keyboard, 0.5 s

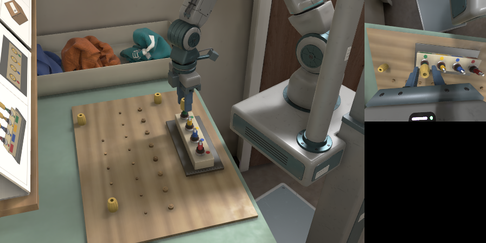R 7 759 1019, 1 100 -1, 45 -1 -89, 33. Base. Camera 867, 0 63 78, 100 0 0

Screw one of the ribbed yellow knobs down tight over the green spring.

> r1 w1 q2 x16
